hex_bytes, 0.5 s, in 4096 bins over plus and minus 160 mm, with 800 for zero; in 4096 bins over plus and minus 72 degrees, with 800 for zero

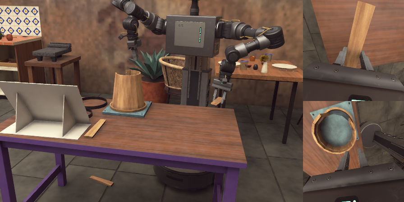R -89 318 1725, 14 98 14, 22 -17 96, 26. L 409 536 1589, -18 98 -5, -88 -14 45, 39. Base. Camera 1380, 1 33 95, 100 -2 0

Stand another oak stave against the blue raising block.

18B5B38A1698649BB4ABDAB2D8C5E16CF9C5B02FF3800800800
